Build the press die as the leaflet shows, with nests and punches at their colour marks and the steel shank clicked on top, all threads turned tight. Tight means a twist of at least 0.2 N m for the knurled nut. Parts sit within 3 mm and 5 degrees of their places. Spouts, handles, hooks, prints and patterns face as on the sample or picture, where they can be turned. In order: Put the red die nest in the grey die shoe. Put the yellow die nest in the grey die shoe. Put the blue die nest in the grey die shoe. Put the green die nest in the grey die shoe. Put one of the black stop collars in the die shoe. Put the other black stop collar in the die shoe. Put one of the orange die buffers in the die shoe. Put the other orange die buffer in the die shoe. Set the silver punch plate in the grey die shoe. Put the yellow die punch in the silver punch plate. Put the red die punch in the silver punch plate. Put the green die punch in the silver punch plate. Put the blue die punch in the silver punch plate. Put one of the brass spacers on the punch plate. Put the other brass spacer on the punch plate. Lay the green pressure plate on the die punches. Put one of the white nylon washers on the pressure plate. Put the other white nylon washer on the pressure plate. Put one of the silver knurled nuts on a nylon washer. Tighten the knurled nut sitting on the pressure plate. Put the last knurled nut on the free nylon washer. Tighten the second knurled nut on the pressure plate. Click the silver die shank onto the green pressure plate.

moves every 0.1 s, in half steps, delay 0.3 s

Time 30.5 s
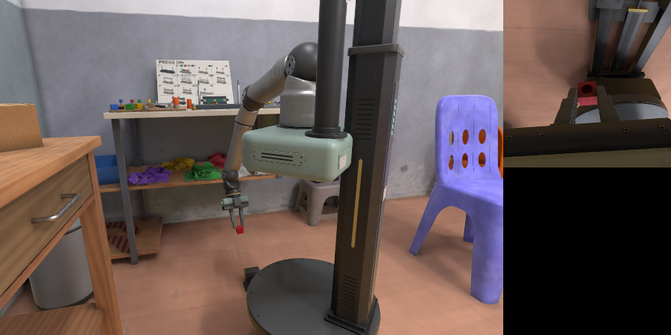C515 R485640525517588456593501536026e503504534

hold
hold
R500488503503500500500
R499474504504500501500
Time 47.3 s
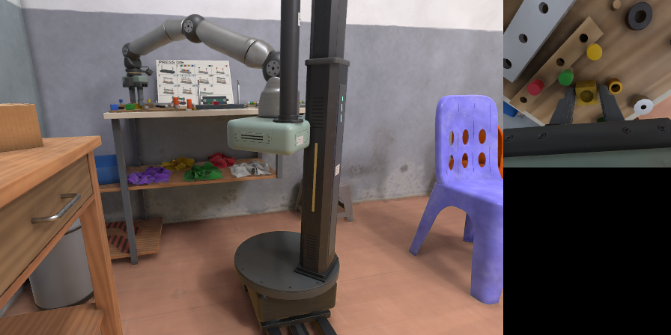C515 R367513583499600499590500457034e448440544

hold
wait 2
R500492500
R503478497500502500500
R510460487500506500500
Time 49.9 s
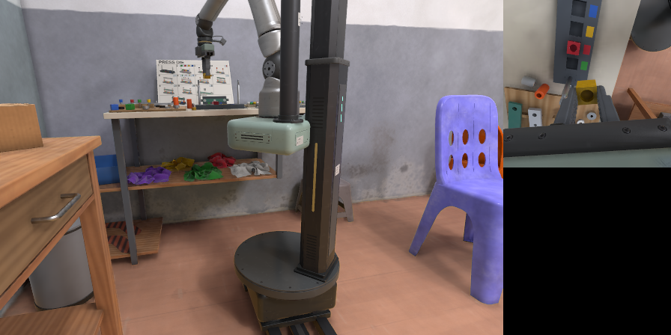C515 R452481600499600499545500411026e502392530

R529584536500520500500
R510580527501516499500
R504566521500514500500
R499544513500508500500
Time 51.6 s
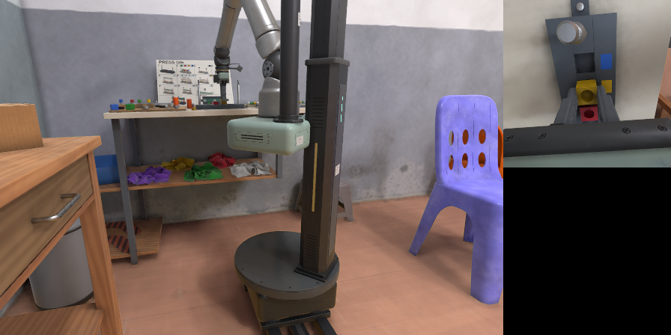C515 R465510612499600501524501403026e495399544

R500508500
hold
R500502500
hold
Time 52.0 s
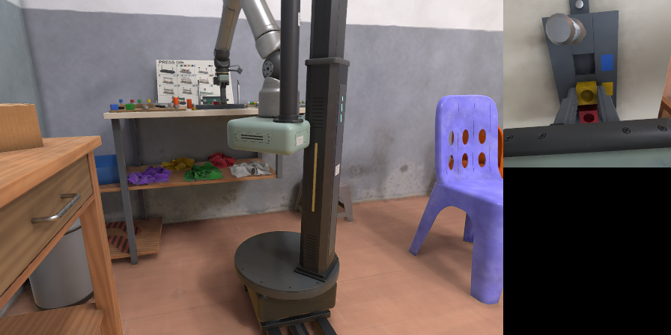C515 R465513611499600500524500403026e494400545

hold
R500500500500500500512
hold
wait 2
R500496500
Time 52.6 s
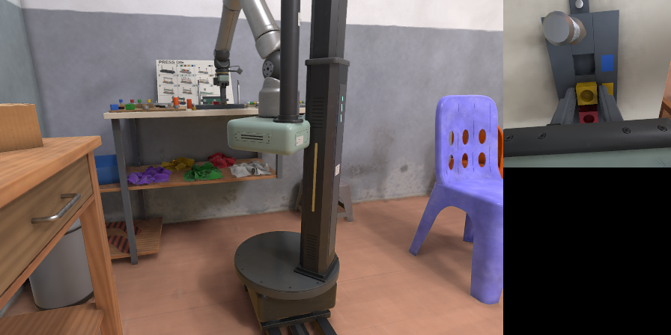C515 R465513611499600500524500403038e494400545

R500486500
R501470504500500500504
R503458508500498500500
R496444510500496500500
R480430512500494500500
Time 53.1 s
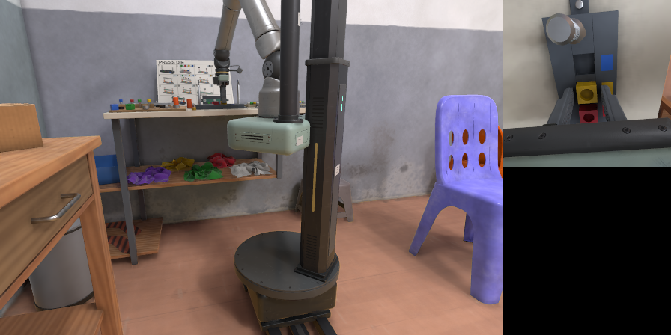C515 R465511612499600500524500403039e495399544

R455434501500492500500
R428450482500492500500
R409468470500492500500
R403484462500492500500
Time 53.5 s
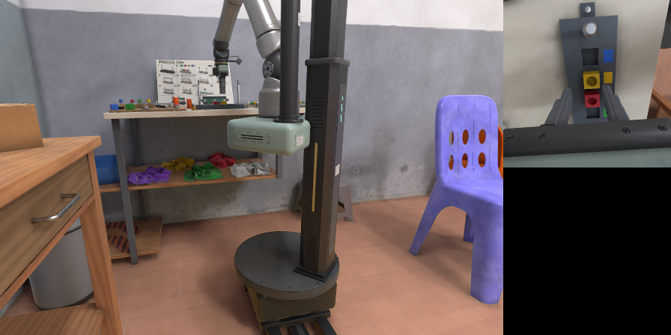C515 R462497614499600500528501404042e496397540

R402494457500490500500
R402498457500490500500
R403500459500492500500
R403500456500492500500
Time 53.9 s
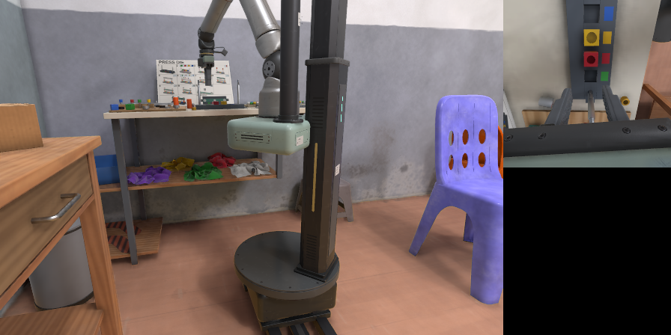C515 R441491606499600500534500406042e490399538

R403500456500490500500
R403500456500490500500
R405498457499492501500
R403498456499492501500e446534492
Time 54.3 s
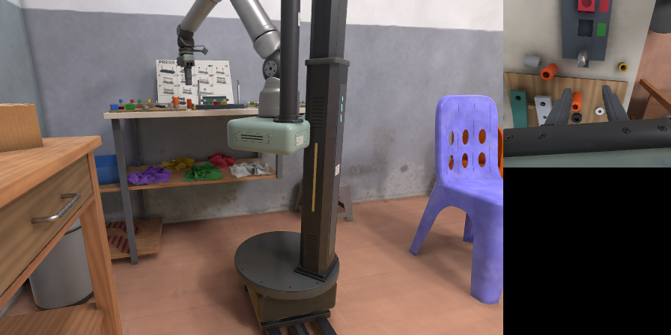C515 R420491597500600500540500409042e480403537

R403500456500490500500
R400500456500490500500
R403500459501492501500
R403502456501492501500
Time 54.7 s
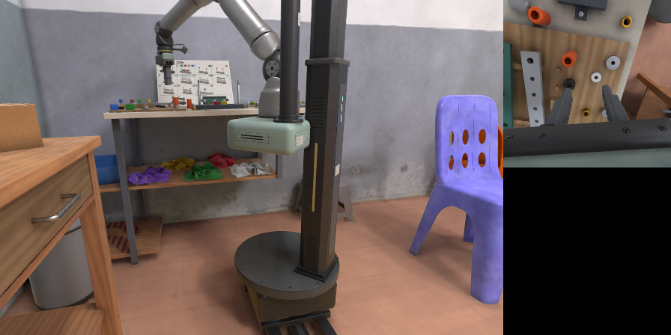C515 R398490587500600500547500412042e468411536

R403508453500490500500
R406516453500490500500
R412526450499492501500
R417538450500492503500
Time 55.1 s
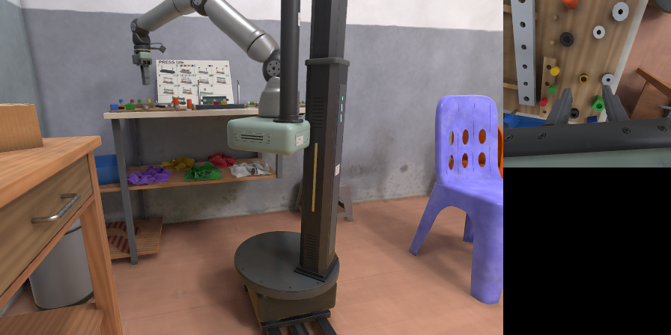C515 R376490577500600500553500415042e454425536

R432550456501492501500
R451552461500492500500
R470544473
R484530485500498500500
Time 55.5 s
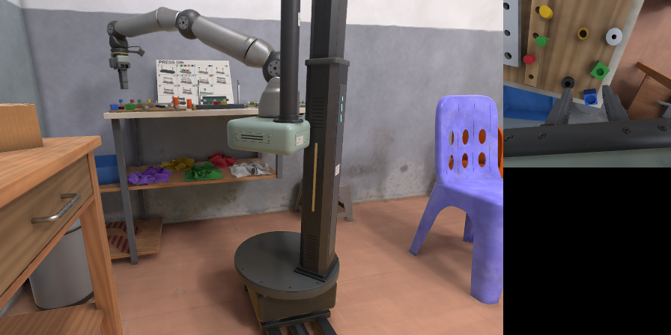C515 R357497566500600500559500419042e440448534

R491516492501498501500
R497506497
hold
hold
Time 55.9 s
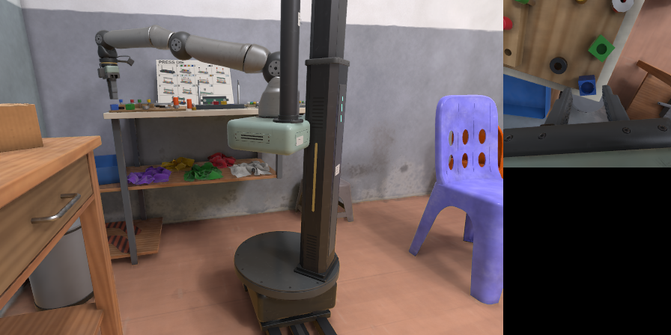C515 R351506561500600500561500421042e437457533

hold
R501506501
R500514503497500500500
R499522501
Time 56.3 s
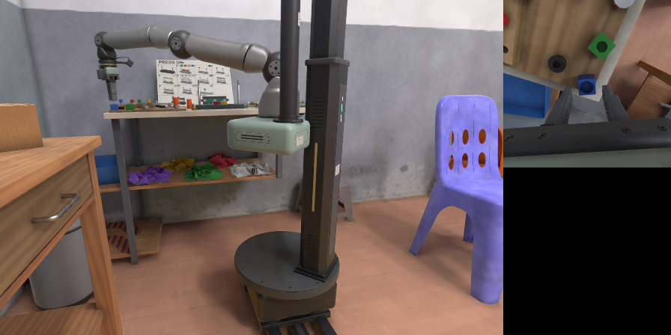C515 R351506561500600500561501421042e437456532

R500530500
R501524499
R500516500
R499508501
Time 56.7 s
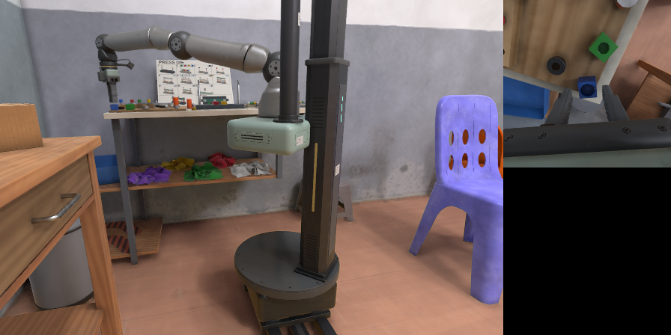C515 R351510561500600499561499421042e437456533

hold
hold
R500500500500500500460
R500500500500500500460
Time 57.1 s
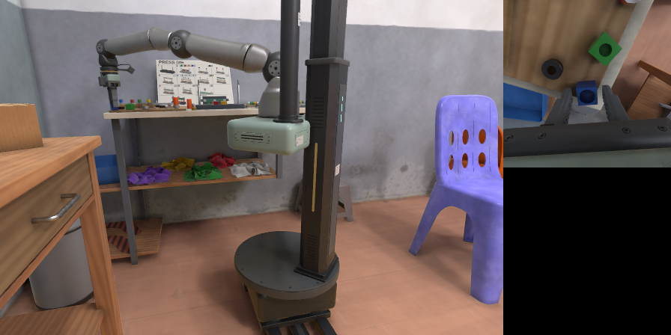C515 R351513561500600499561500421042e437456533

R500500500500500500473
hold
hold
hold
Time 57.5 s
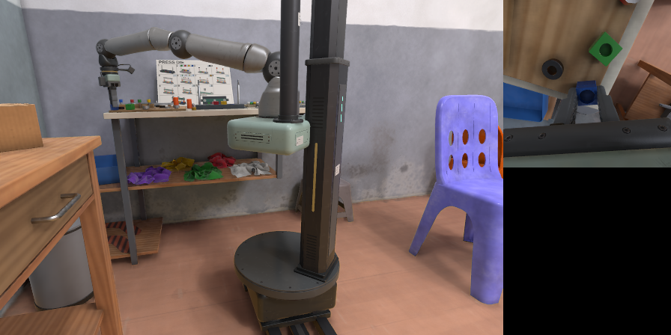C515 R351513561500600499561500421026e437456533

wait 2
R501490499
R503478497
R514462491500502500500
R532452487500504500500
R559450496500508500500
R584458512501508499500
R596470527500508500500
